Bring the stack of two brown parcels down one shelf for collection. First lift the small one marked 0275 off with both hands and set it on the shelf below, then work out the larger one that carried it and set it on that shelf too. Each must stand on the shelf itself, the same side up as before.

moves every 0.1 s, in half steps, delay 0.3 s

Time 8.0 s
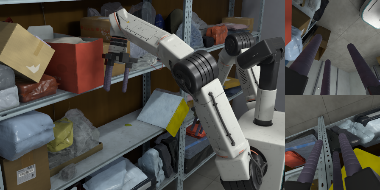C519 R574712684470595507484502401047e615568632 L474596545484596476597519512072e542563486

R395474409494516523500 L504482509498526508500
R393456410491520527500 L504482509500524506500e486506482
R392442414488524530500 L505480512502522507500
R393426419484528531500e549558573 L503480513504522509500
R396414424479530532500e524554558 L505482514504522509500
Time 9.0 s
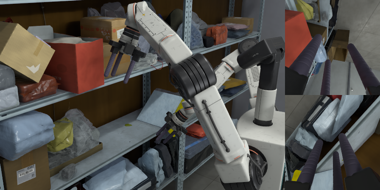C519 R520692637436576510454473415047e634582654 L475587552462592487589532469072e539564478

R438360451459534533500 L505480520510518509500
R449358458455532532500 L507478522512518509500
R456352462451532531500 L507476522512518509500
R465350468447532530500 L506476524512518509500
R473348475443530529500 L506474526514518510500
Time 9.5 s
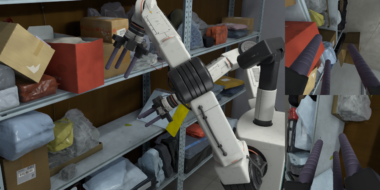C519 R498654621418556512445430454047e633584656 L477581559453588503578544456072e537566472

R484348483440530526500 L505472530516518510500
R492348490436530523500 L506472533515518512500
R499352496431528519500 L506472534515518512500
R506358501430526517500 L505468536518520511500
R512366511426524514500 L503466538518520511500e471518493
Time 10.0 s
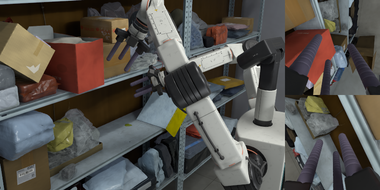C519 R491616614410542512459409507047e634582654 L478575566447583521567555450072e534568468

R516372519425522510500 L502466540520522511500e470520496
R518384527425520503500 L501466546520522509500e474520497
R519396532424516499500 L499462545520522509500
R516412533426512498500 L497462543520520509500
R516428533433508495500 L496464538520518509500
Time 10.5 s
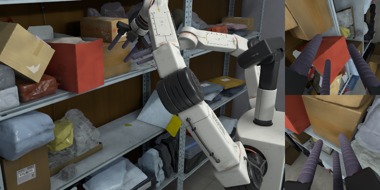C519 R493575617407537507482440578047e636582654 L478566578446570546549571449072e528572466

R513444528446504494500 L496470532516516508500
R511458521456502493500 L498474524514514508500
R509472515470500494500 L498482516511508505500
R506482508482500497500 L500486508507504504500
R503490503492500500500
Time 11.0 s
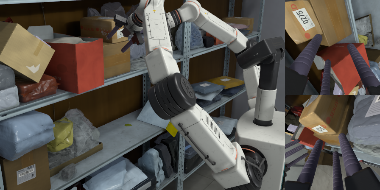C519 R497556625409541492488494599047e633583655 L477558588450558564536581454072e524575467

L502498499502502500500
hold
hold
hold
hold
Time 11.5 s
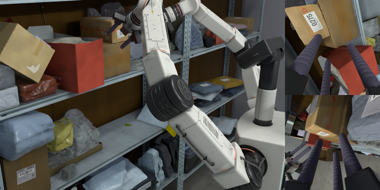C519 R498552628410542485488511599047e631584656 L477555591451553570531585457072e522577467

R503496497 L500498498
hold
L502498499
R503498497
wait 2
R499498504 L498498501500500498500
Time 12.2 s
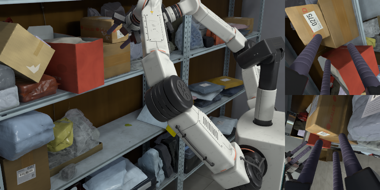C519 R498552628410542485488510599047e631584656 L477555591451553570531585457072e522577467

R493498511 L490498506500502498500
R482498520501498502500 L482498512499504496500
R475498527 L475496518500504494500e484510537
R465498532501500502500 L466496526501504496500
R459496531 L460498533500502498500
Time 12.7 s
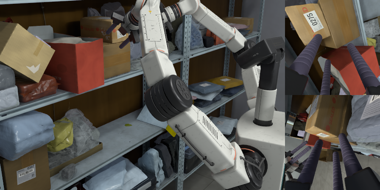C519 R497552630410542485488510599047e631584656 L475555592453553570532584457072e521577468

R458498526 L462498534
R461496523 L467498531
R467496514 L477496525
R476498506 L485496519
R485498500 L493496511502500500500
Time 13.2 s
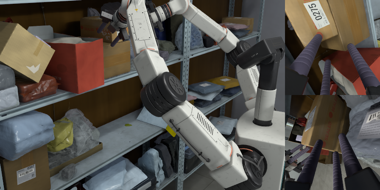C519 R485552639410541485487509599047e621584654 L464555602456556571534583456072e519578482

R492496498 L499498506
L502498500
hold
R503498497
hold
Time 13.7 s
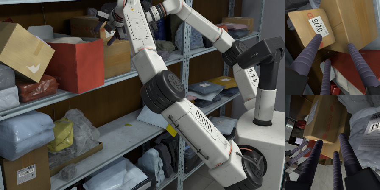C519 R480551640410541485488509599047e617584653 L462555605456555571534583456072e519579487

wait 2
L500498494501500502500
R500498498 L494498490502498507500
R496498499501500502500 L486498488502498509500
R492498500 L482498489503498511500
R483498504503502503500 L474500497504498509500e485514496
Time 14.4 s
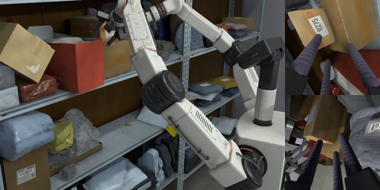C519 R481551640410540485488509599047e617584653 L461555605455554571533584457072e519579486

R473498508505506505500 L470500505504498507500e486514513
R466498512504506507500 L467500516e492512531
R464498511504506507500 L469498523e495508542
R469496509504504507500 L478498523e498506541
R478496507503504505500 L484498514e498506532
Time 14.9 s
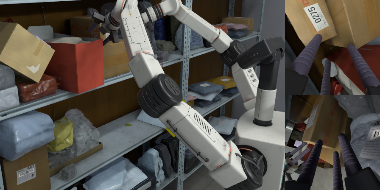C519 R474552642408537489490506599047e613584652 L453555605450548572526588460072e516581486

R489496503 L492496506
R495496497 L498496501
L500498500
hold
hold
